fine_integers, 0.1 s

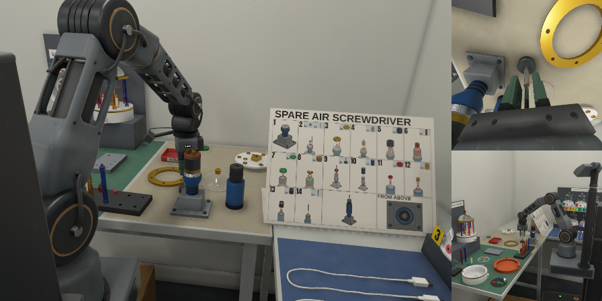R 468 -178 76, 0 -1 -100, 98 20 0, 22. Base. Camera -341 -247 447, 93 -5 -36, -4 -100 5
46787,-17754,7564,19776,24328,-48,2243,0,0,0

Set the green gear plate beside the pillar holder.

46787,-17754,10858,19750,24350,-42,2243,-8,0,-2
